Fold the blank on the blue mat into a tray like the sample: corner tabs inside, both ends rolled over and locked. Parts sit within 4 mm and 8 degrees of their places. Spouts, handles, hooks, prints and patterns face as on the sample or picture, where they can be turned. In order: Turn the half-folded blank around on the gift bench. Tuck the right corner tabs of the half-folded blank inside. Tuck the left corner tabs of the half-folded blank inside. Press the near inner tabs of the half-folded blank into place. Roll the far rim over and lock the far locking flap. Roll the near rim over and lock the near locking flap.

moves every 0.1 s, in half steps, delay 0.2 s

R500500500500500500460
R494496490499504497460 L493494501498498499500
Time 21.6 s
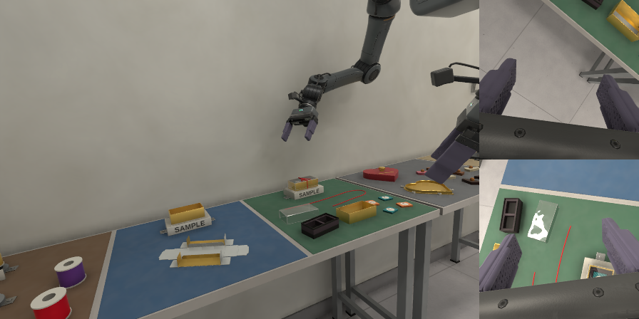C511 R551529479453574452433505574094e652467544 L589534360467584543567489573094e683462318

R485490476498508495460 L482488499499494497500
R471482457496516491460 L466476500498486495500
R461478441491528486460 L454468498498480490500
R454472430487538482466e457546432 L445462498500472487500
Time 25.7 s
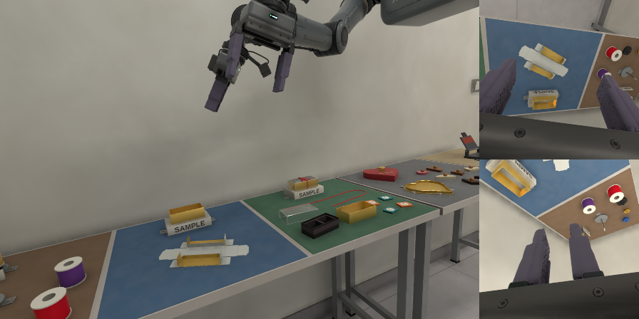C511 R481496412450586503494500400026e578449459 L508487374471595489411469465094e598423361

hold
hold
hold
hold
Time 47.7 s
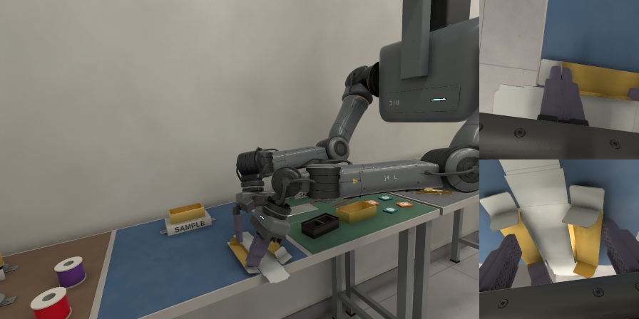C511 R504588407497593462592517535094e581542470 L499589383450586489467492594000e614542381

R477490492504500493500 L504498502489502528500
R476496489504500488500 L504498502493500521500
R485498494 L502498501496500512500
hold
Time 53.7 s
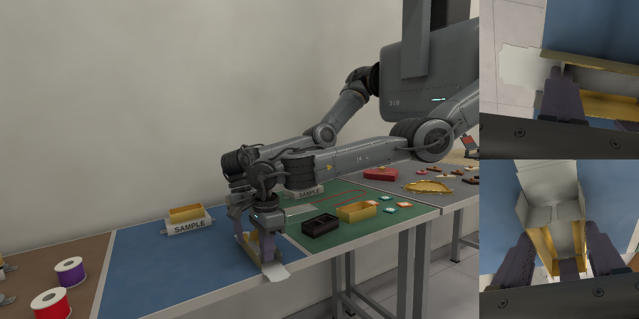C511 R501587408512594469593499536058e569529468 L508590387495600498464500593000e600524387

R486512538508500502500
R490508527506500501460
R492504514504500502460
R498502504500500500460
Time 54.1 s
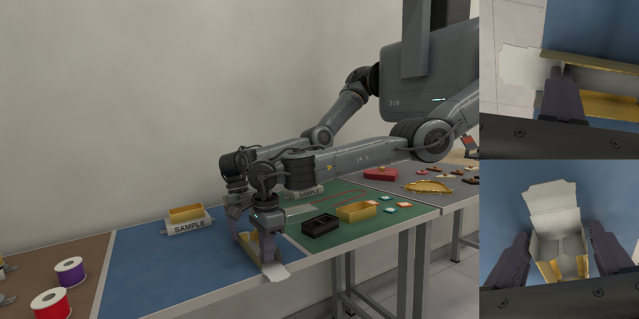C511 R497590417510596475593500536068e568531472 L508590387495600498464500593000e600524387

hold
R501500498500500500460
R501500498500500500490
R500500500500500500483
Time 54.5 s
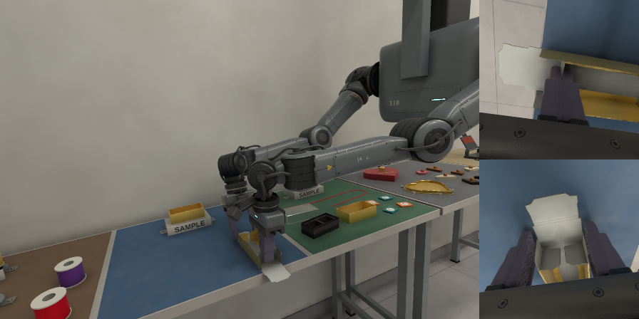C511 R496591419510597476593499535049e568531473 L508590387495600498464500593000e600524387

hold
hold
hold
R501500498
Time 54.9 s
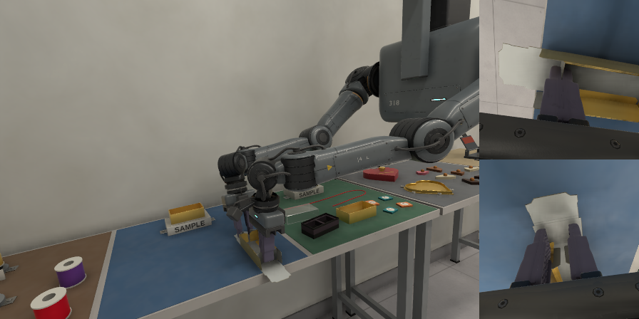C511 R496591419510597476593499536018e568531473 L508590387495600498464500593000e600524387

R503500495
R504500488
R506500485
R505500487
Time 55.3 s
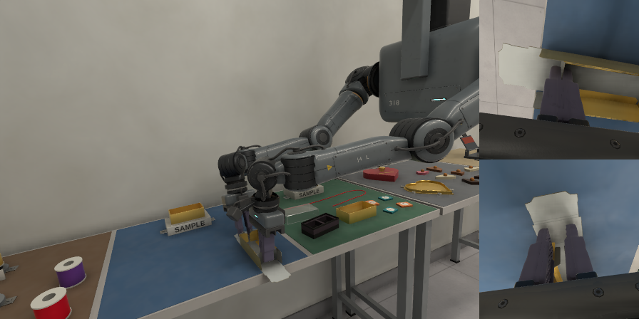C511 R497591418510597476593499536018e568531473 L508590387495600498464500593000e600524387

R502500492
R500500500
R494496515
R488492530499498502512
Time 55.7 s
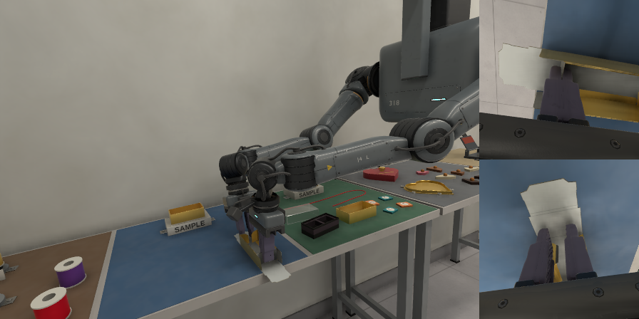C511 R498591416510597476593499536018e568530472 L508590387495600498464500593000e600524387

R487484532496488507500 L500498500504500502500
R490478527491476513500 L500498500505500503500
R494474520483460523500 L501498498508500502500
R496468516477444531500 L501496498510500503500
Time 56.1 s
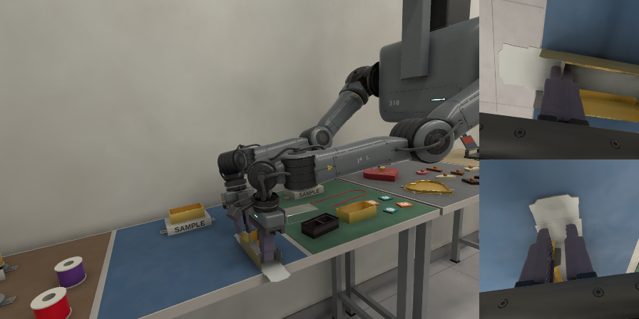C511 R496589420509597475593501537018e568532474 L508590387495600498464500593000e601525387

R495464513475436534500 L501496498512500504500
R494462511476434532500 L501494498513500505500
R494466506476430532500e485480499 L501492498515500506500
R494470506476426532500e483476493 L499492497517500507500
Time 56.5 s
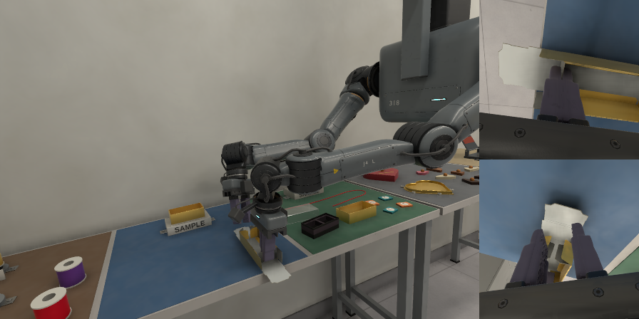C511 R494582424501593463572525565030e571535475 L509589387492600505464493593000e602527387

R499476506479422530500e477468497 L501494498517500507500
R500480504480422528500e469462504 L501494498517500507500e504504493
R498476504487432525500e468460510 L498492499519500508500
R499474502494448520500e467462514 L499492497517500507500
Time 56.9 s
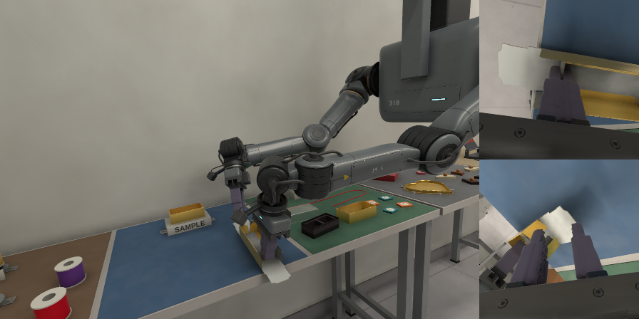C511 R493575426505584446511553584030e567530474 L509588386487597519465478591001e604530387

R500484500499472511500e478476511 L503496499510500503500
R502496501501490503500e494492503 L502500501504500500500
hold
hold
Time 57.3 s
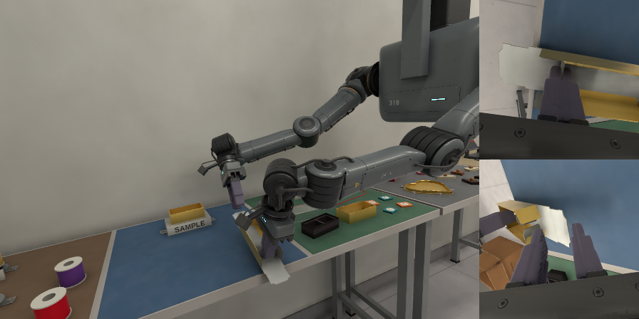C511 R493570426515582444471557577030e561523477 L509586386483594529466466588000e605531386

R497516501
R498528499
R506526489
R509514475
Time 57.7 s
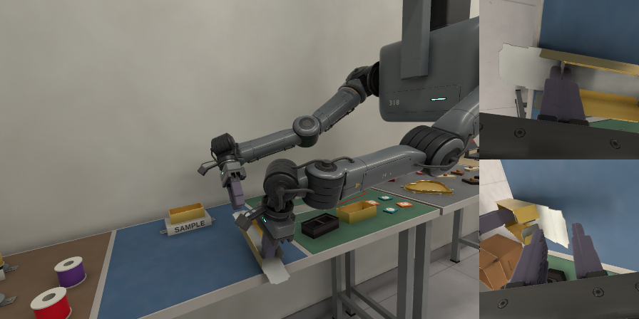C511 R493570426516582445470557576030e561523477 L509586386483594530466466588000e605531386

R509492475
R507472479
R508464477
R509470475
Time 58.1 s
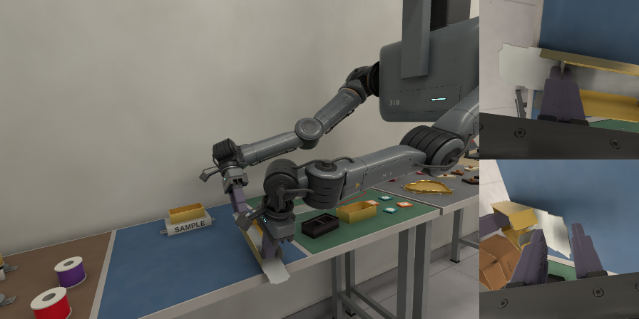C511 R494575423516582445470557577030e562525476 L509586386483594530466466588000e605531386

R504496488
R499522506
R500534504
R503532490
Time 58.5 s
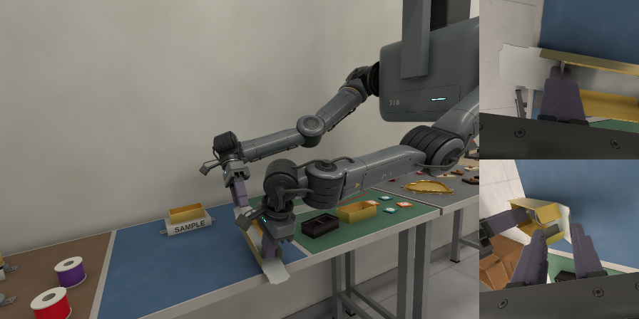C511 R496569418516582445470557577030e562523473 L509586386483594530466466588000e605531386

R506528485
R506524485
R505516487
R505506487
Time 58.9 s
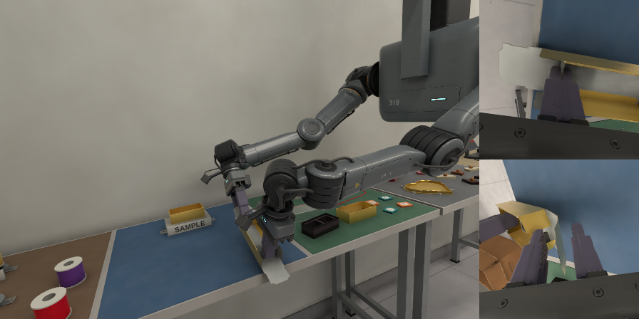C511 R497576417516582445471557577030e563526475 L509586386483594530466466588000e605531386

R504496488504500502500 L500500500496500498500
R500492496510502503500 L500502500492500498500
R500498500510502503500 L499506502487500495500
R501508503507500504500 L499510502481500492500
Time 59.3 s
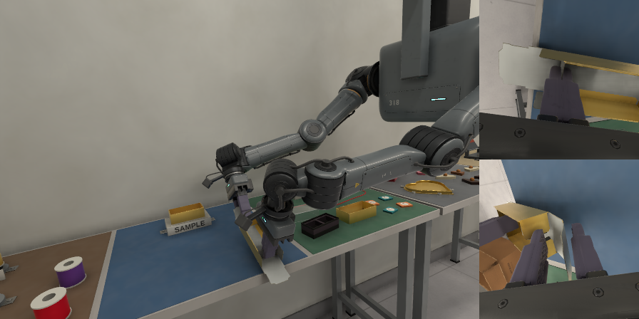C511 R498577415515583446470556577030e564527474 L509586386483594529466467588000e605531386

R500518500505498503500 L498510504477500492500
R499522497506500501500 L498510504473500490500
R504522493506500501500 L498510504472500489500
R504520488505500503500 L499510502473500490500
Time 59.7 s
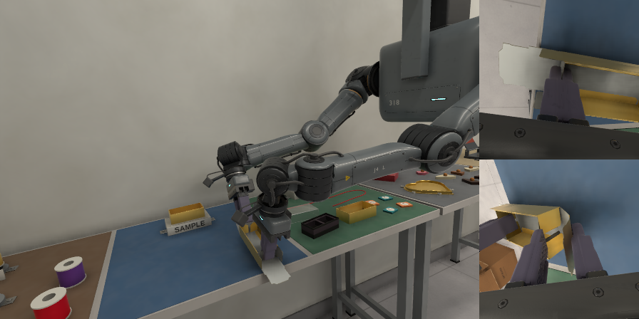C511 R498579415513586451469551581030e565527474 L509588387488598516465481592000e603529385

R505514491 L500506500485500494500
hold
hold
hold
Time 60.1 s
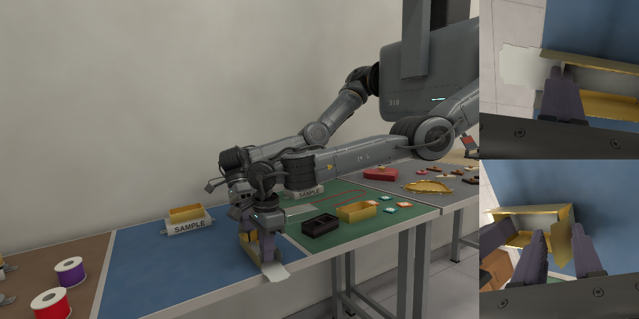C511 R498583413512588455469547583030e566529474 L508590387495600499464499593000e600523386

hold
hold
R500488496502500501500
R503480490504500502500
R506480480504500502500e508498481
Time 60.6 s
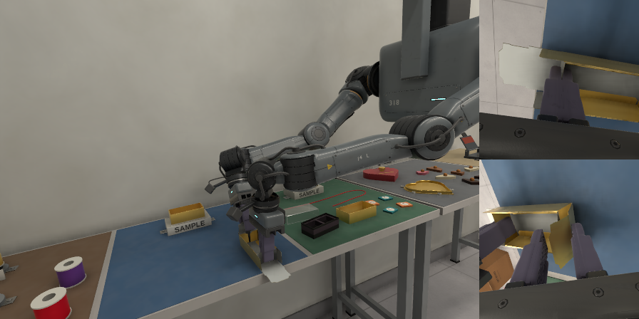C511 R499583413512588454469547582030e566529474 L508590387495600498464500593000e600523386

R510488473504500500500e510498481
R512498470504500500500
R511508472504500502500
R509516480504500502500
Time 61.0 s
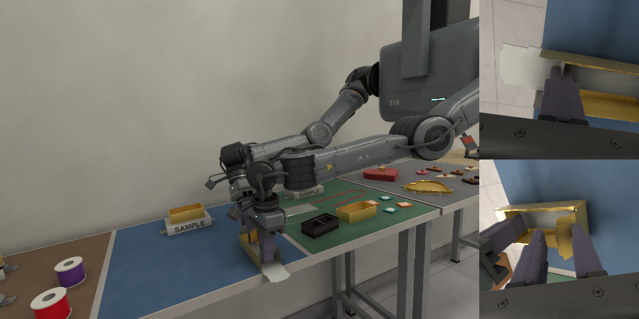C511 R500579409511590457468544584030e567528470 L508590387495600498464500593000e600523386

R506518489
R501512498
R498506504
R496502507
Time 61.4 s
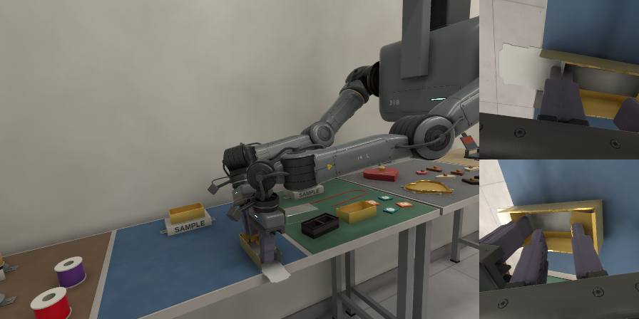C511 R502582404510591459468542585030e568528470 L508590387495600498464500593000e600523386

R497500510
R498498508
hold
hold
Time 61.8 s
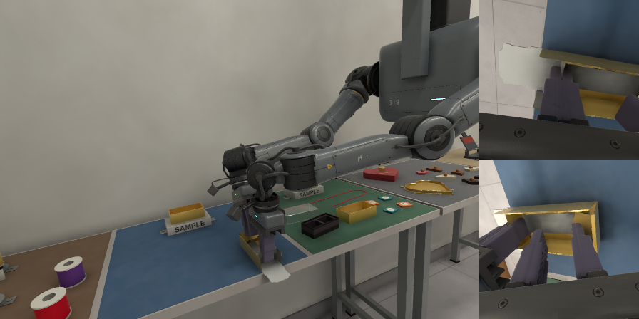C511 R501583406510591459468542585030e568528470 L508590387495600498464500593000e600523386

hold
R500506500504500502500
R500512500508500502500
R499514502510500503500
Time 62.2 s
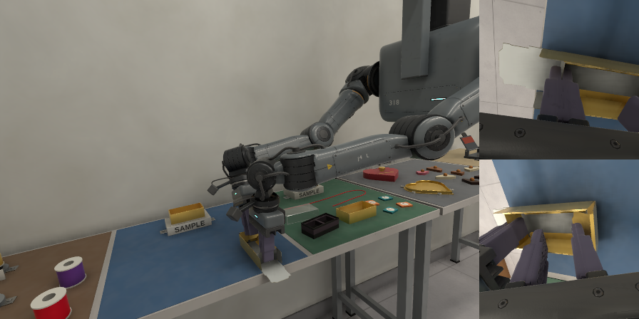C511 R501583406510591459468542585030e568529470 L508590387495600498464500593000e600523386

R499512502512500504500
R500508500509500505500
R500502500505500503500
R499484502500500500500
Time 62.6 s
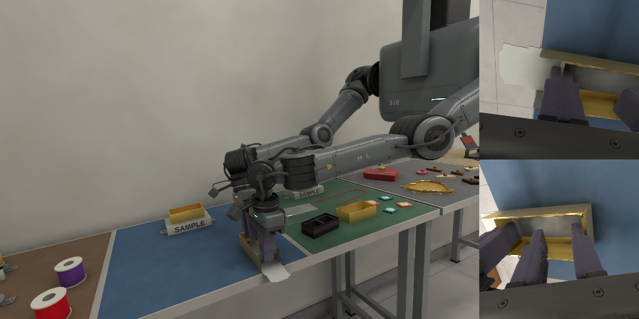C511 R501586406508594466467534588030e568528471 L508590387495600498464500593000e600523386

R496468507496500498500
R491474520504500502500
R487490532515500506500
R488508535523500508500
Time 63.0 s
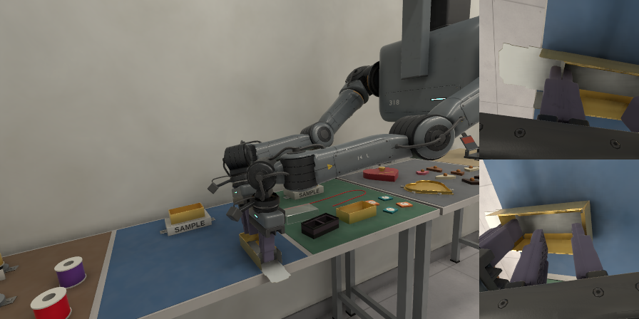C511 R500582407507594467467534588030e568528470 L508590387495600498464500593000e600523386

R489518528525500509500
R495528513527500510500
R500530500528500511500
R503528495525500509500
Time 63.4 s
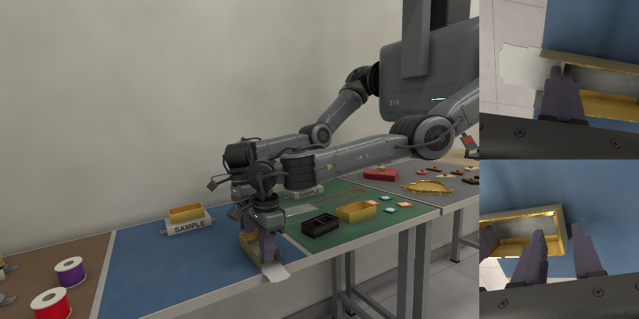C511 R498584414501599483465516592030e567528472 L508590387495600498464500593000e600523386

R502522496519500508500
R500512500511500506500
hold
hold
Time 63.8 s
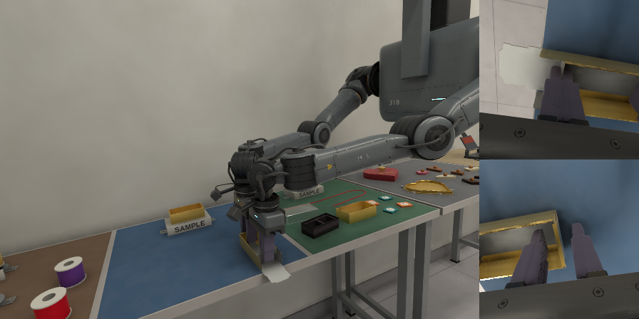C511 R498590413495600500464498593030e566525470 L508590387495600498464500593000e600523386

R500500500500500500470
hold
hold
hold
hold
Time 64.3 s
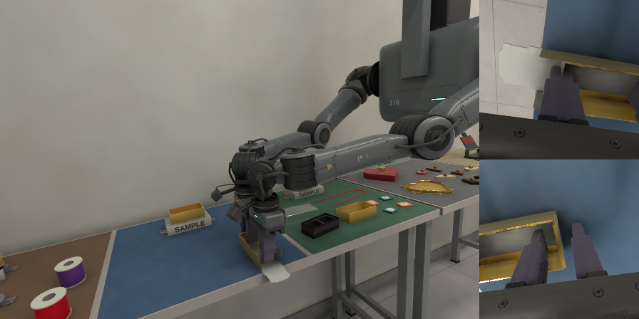C511 R498590413494600501465497593026e566525470 L508590387495600498464500593000e600523386

hold
hold
hold
L500500500500500500518
hold
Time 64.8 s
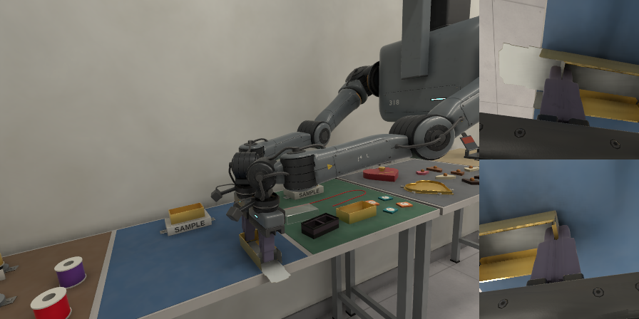C511 R498590413494600501464497593003e566525470 L508590387495600498464500593000e600523386

hold
hold
hold
hold
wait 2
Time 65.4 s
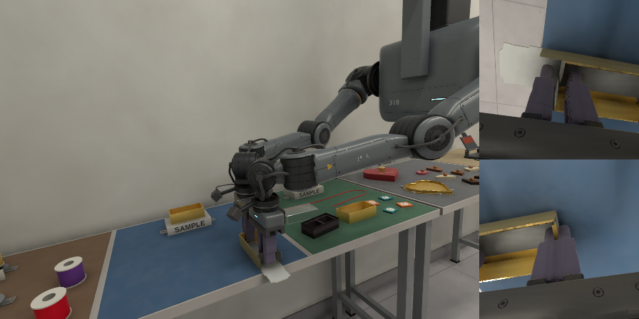C511 R498590413494600501465497593003e566525470 L508590387495600498464500593018e600523386

L500492500
L500478500
L501468498
L499466497
L499474497501490498540
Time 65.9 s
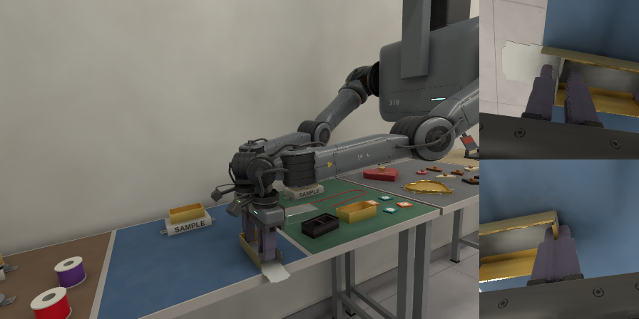C511 R498590413494600501465497593003e566525470 L508587387495600498464500593018e600523386

L502488496505472498540
L506498494511448497540
L507502490515422492540
L506500489518416492540
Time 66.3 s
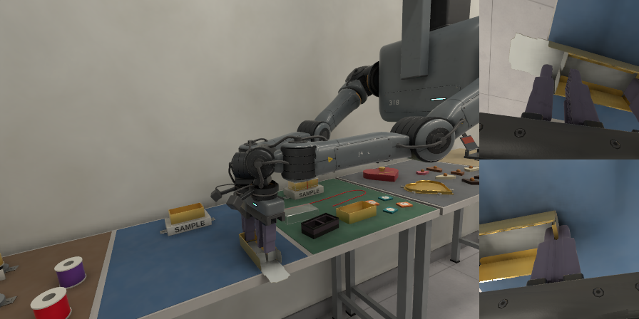C511 R498590413494600501465497593003e566525470 L509582386496600501450497587018e600524386

L502500492515428492530
L504500493513438493500
L504500493512440495500
L502502492513432493500
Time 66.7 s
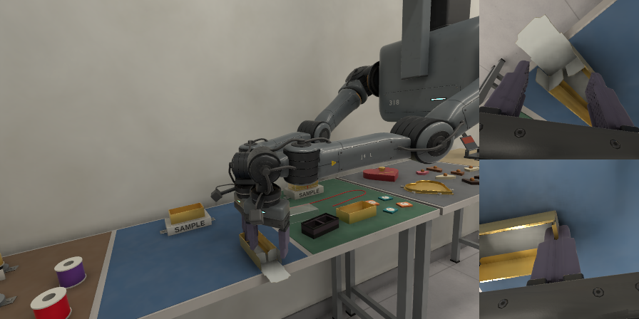C511 R498590413494600501465497593003e566525470 L510582384498599512410493544068e600524387

L503500490515416492500
L501498489515420492500
L502502492513440493500
L500510496506464497500
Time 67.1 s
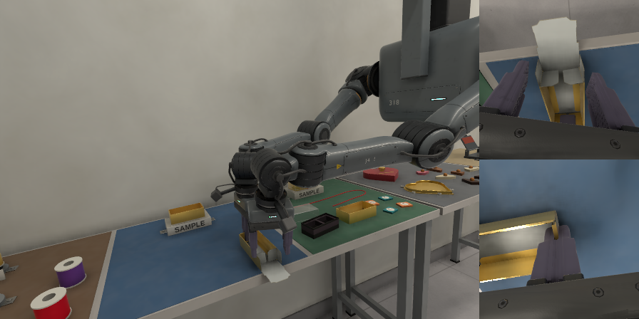C511 R498590413494600501465497593003e566525470 L510582382494598521401497487068e602527389

L500522500503486499500
L499532502
L499536502
L499526502499500502460
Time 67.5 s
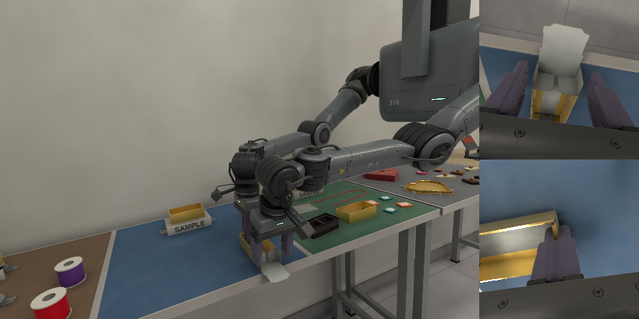C511 R498590413494600501465497593003e566525470 L510586381491597524407500464068e603529390

L499512502500500500460e497496505
L500502500500500500460e495494504
L498498499500500500460
L500500500500500500490
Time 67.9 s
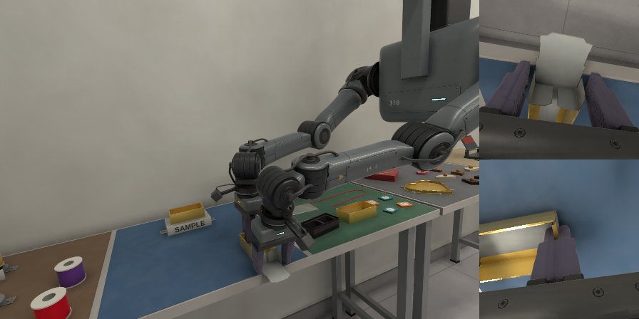C511 R498590413494600501465497593003e566525470 L510591382491597524407500464058e603528390

L501500498500500500481
hold
L500500500
hold
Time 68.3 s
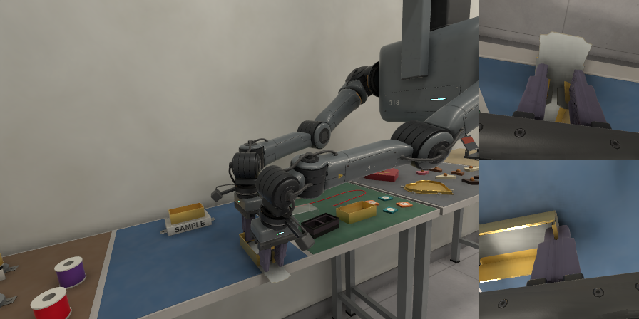C511 R498590413494600501465497593003e566525470 L510590381491597524407500464027e602528390

hold
L500500504
L497500510
L495500513
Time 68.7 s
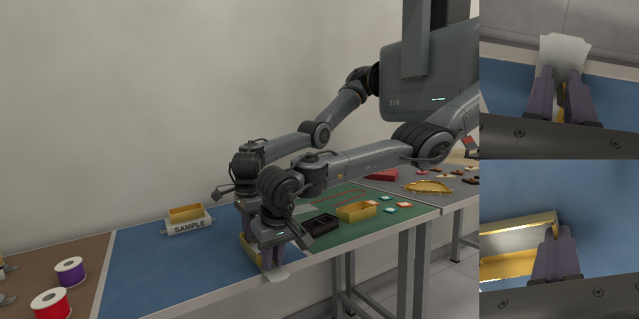C511 R498590413494600501465497593003e566525470 L510590382491597524407500464018e602528390

L493500512
L494500511
hold
L504498493
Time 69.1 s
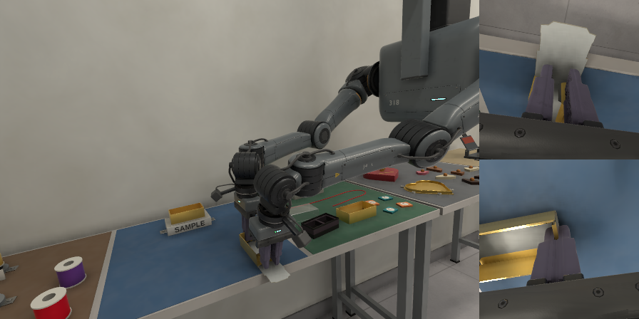C511 R498590413494600501465497593003e566525470 L509590384491597524407500464018e602527391

L510494478
R500500500498500499500 L513490468498506504512
R500500500496500498500 L512484470496518512500
R499500502493500496500 L508476477497534523500
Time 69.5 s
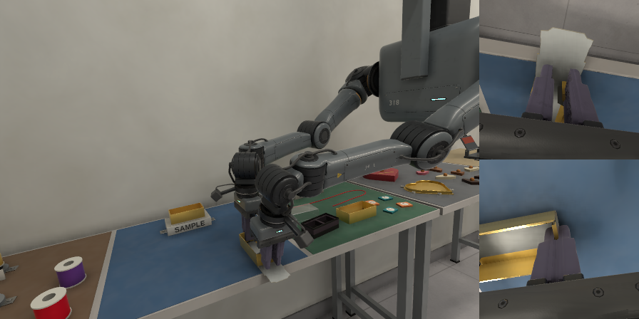C511 R498590413494600501465497593003e566525470 L510590382491597524407500464018e602528390

R499498502490500497500 L507470483497550535500
R499498502488500496500 L505468487497560539500
R500500500487500495500 L505466491497564539500
R499498502485500494500 L502468492496568541500
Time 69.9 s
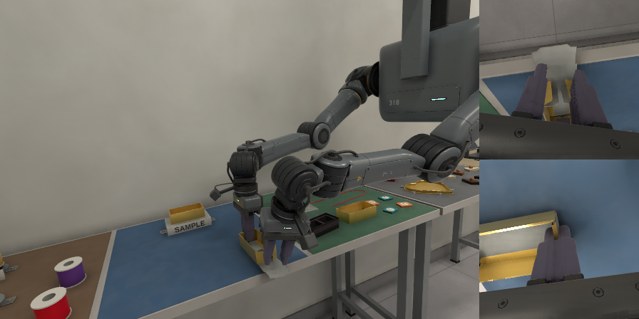C511 R498589414496600495465504593003e566526471 L512584376478594526402479495030e609537391

R499498502485500494500 L500474491494572540500
R499498502483500493500 L502480492495576536500
R499498502483500493500e503510506 L501484494495580534500
R497498501483500493500 L500484496496574532500e469462461
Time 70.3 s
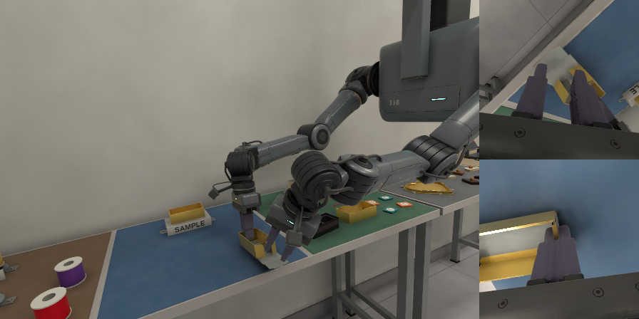C511 R498589414501599483465516592003e566528473 L513577374468587538424452545030e611538395

R499498502483500493500 L502482496497560523500e472460451
R499498502487500495500 L501484498495540513500e480468462
L500492500497518505500
R502502501498500499500 L502498501
